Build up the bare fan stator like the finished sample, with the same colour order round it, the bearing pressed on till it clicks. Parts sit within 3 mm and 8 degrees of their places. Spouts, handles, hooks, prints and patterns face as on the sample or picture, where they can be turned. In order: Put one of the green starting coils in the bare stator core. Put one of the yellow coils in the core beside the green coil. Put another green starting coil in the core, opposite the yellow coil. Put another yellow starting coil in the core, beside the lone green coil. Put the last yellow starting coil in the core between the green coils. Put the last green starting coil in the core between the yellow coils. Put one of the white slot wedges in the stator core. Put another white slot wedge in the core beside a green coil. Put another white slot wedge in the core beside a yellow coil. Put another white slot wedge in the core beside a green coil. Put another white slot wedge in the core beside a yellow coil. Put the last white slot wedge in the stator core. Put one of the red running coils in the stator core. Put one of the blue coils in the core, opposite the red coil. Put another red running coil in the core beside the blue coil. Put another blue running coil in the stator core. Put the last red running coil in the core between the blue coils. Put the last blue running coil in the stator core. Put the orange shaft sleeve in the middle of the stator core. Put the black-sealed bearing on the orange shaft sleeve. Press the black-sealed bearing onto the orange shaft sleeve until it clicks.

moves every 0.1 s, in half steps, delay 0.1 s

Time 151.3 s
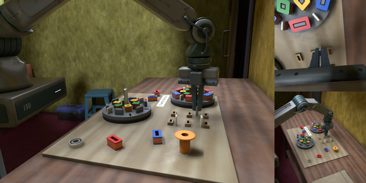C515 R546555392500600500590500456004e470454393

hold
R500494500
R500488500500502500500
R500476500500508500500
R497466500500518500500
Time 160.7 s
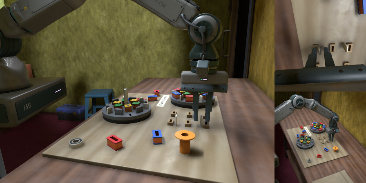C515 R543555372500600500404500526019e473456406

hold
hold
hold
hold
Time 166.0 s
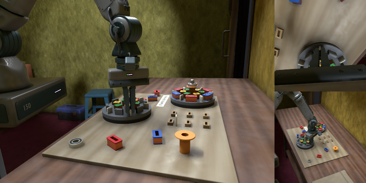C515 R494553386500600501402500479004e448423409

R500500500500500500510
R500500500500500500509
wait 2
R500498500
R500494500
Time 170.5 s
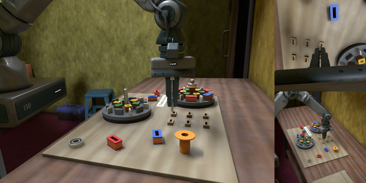C515 R521542378500600500400500500004e455430411

R437424538501460501500
R434440540500460500500
R434458540500460500500
R434480540501462501500
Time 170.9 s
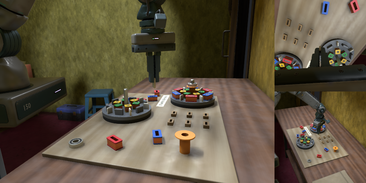C515 R509527386501600500404501472004e440417413

R436492539501462501500
R436500539500462500500
R434502540500460500500
R433510539499460501500
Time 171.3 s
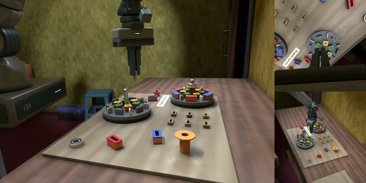C515 R495526394501600500415500447004e429411414

R436520539499462501500
R436532539501462501500
R439540536501460501500
R446546530500460500500
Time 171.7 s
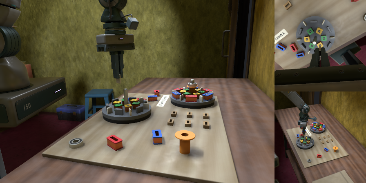C515 R482531403500600500433500426004e423408415

R460550525500462500500
R474550516501462501500
R485550508501464501500
R494544503500470500500
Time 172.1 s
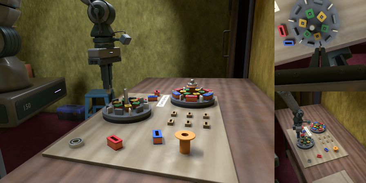C515 R475541407500600500456500410004e428410414

R499536501500478500500
R500524500500486500500
R501516499
hold
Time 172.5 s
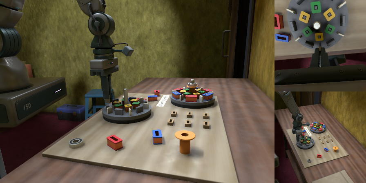C515 R474548407499600500469500405004e433413413

hold
hold
R500502500
R501508499
R501512499
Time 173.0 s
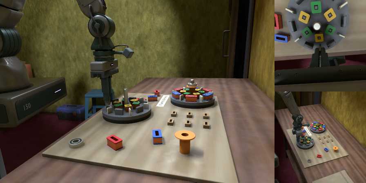C515 R474549407499600500469500405004e434413413

R500512500
R500512500
R500510500
R500508500
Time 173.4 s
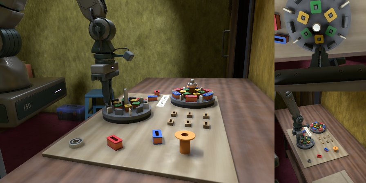C515 R475551407500600500469500405004e436414413

hold
hold
hold
R500504500
R500508500
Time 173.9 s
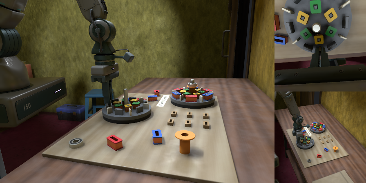C515 R475552407500600500469500405004e436414413

R499512501
R499512501
hold
R500506500
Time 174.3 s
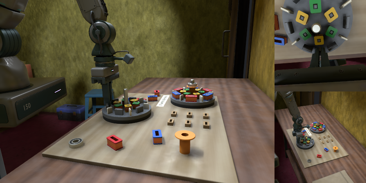C515 R475553407500600500469500405004e437415413

hold
R500506500500500500500
hold
R500500500
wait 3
R500500500500500500510
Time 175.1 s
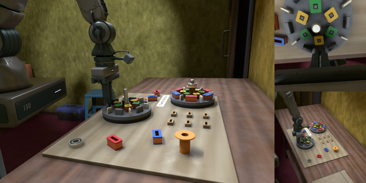C515 R475553407500600500469500405004e437415413

R500500500500500500509
hold
R500498500
R500494500
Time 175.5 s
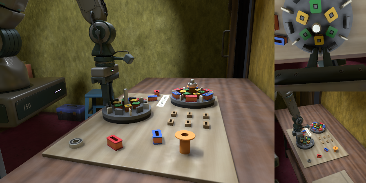C515 R475553407500600500469500405013e437415413

R500480500500508500500
R500466500500516500500
R503456503500526500500
R507452507500534500500
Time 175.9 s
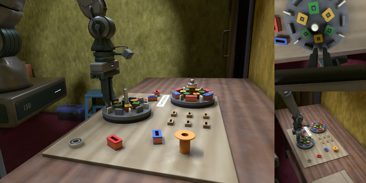C515 R475547407500600500460500408013e432412414

R519458521500538500500
R531468531500540500522
R546482548500542500500
R558492561500542500500
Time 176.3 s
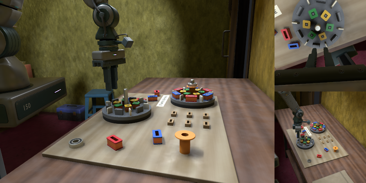C515 R481540413500600500436500423035e429411419

R564498568500540500500
R570502572500540500500
R570506572500540500500
R568514573500540500500
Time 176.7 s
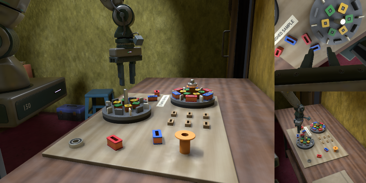C515 R495540428499600500417499445035e436416429

R568522573499540499500
R570528572499542499500
R570532572501542499500
R569534570501540499500
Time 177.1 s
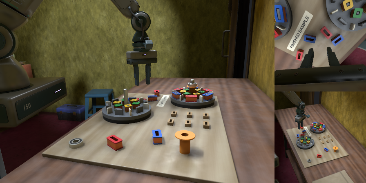C515 R509545443499600500404499472035e446426440

R562532563501538499500
R552528555499538499500
R536520537499530499500
R523512525501520499500
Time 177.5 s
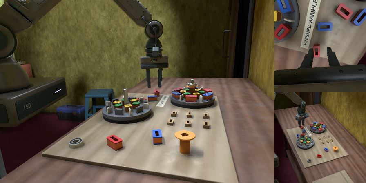C515 R520551454500600499400500497035e452436449

R511506512501510499500
hold
hold
R499498499500500500500
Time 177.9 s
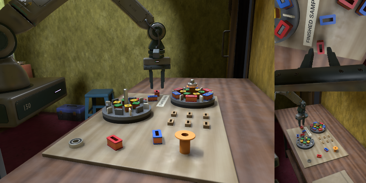C515 R521552456500600500400500501035e453438450

hold
R499506499
R499516499
R499524499
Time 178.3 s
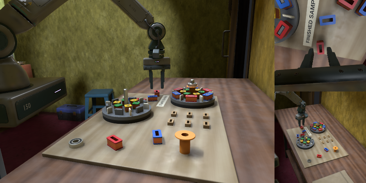C515 R521553455500600500400500501035e453438451

R499526499
R500524500
R500518500
hold
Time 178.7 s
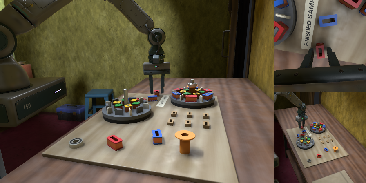C515 R521558455500600500400500501035e455441451

hold
R500500500500500500465
hold
hold
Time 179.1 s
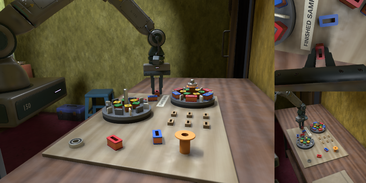C515 R521558455500600500400500501020e455441451

hold
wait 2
R500490500
R497478497
R495454486500498500500
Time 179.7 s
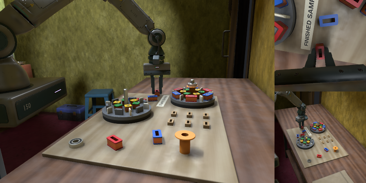C515 R521556455500600500400500501020e454440451

R493436471500496500500
R487426450500492500500
R479432432500490500500
R476450417500490500500
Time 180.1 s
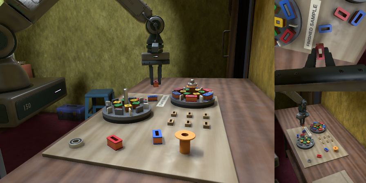C515 R518543446500600500400500496020e448430444

R472470407500490500500
R471490402501490501500
R471504402501488501500
R472516404499488501500
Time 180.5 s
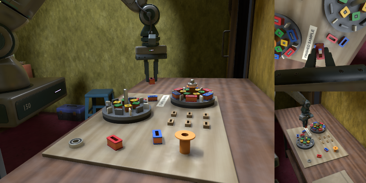C515 R512540427500600501401500489020e446424434

R472522407497490500500
R475526415500490500500
R480526430500490500500
R486520451500492500500
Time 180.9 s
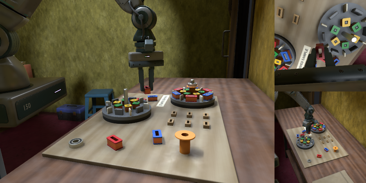C515 R507545409500600500402500481020e447423425

R490512471
R494506487500498500500
hold
hold
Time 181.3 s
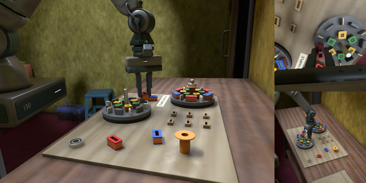C515 R506546405500600500402500479020e448424422

hold
R501502499
R503506497
R503510497
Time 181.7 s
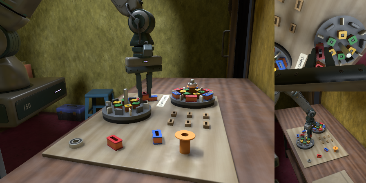C515 R506547405500600500402500479020e449424422

R501512499
R500512500
R500510500
hold
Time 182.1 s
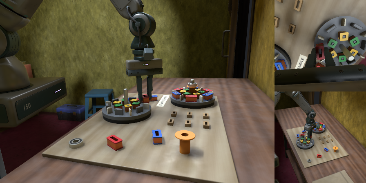C515 R506549405500600500402500479020e450425422

R500504500
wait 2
R500504500
R500508500
R500514500
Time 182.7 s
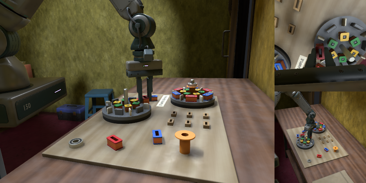C515 R506550405500600500402500479020e450426422

R500518500
R500516500
R500512500
hold
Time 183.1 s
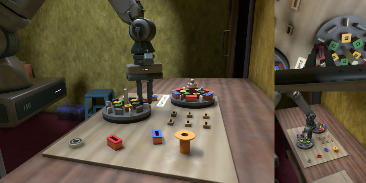C515 R506553405500600500402500479020e452427422

hold
R500500500
hold
hold
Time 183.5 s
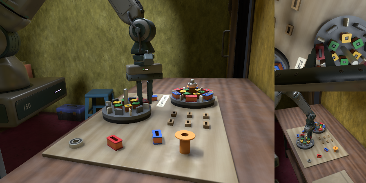C515 R506553405500600500402500479020e452427422

hold
R500500500500500500510
R500500500500500500504
hold
hold
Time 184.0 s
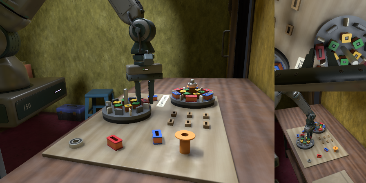C515 R506553405500600500402500479024e452427422

hold
R500496500
R500490500
R500476500
R500466497
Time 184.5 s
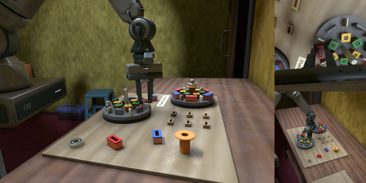C515 R506550405500600500402500479024e451426422

R502464493
R502472482500504500500
R505484463500506500500
R505494439500510500511
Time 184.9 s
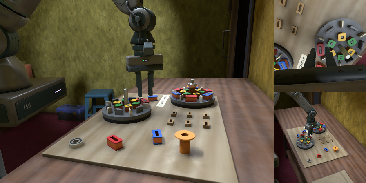C515 R506545401500600500402500481024e448423421

R509500417500512500500
R511504401500512500500
R511508396500512500500
R511514393500512500500
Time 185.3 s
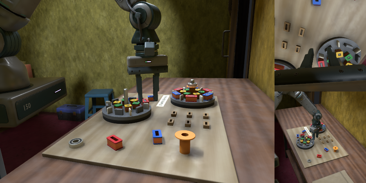C515 R508545383500600500401500490035e451426412

R510520391500512500500
R510524397500512500500
R510524410500510500500
R506520430500510500500
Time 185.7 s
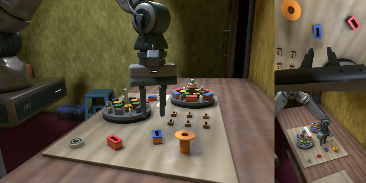C515 R510550362500600500400500498035e457433401

R504514453
R503506473499504499500
R503502489
hold
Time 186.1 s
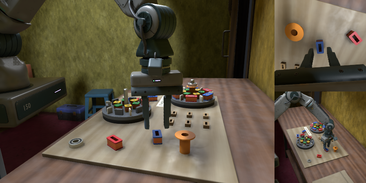C515 R511551355500600500400500501035e459436397

R500500500
hold
R499502501
R500512500
R500520500
R500526500
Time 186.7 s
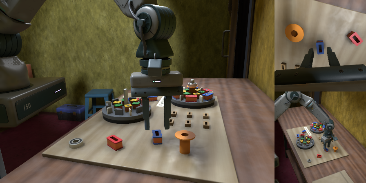C515 R511553355500600500400500501035e459437396

R500526500
R500522500500502500500
R500514500
hold
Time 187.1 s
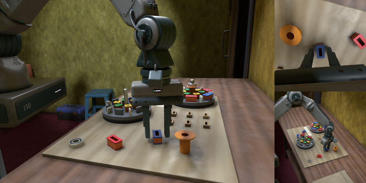C515 R511558355500600500400500502035e461439396

hold
R500500500500500500465
hold
hold
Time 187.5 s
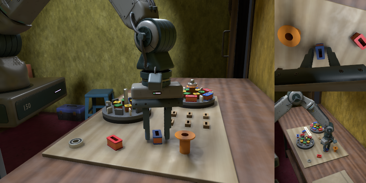C515 R511558355500600500400500502020e461439396

hold
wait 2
R500490500
R497476503500498500500
R489454512500496500500
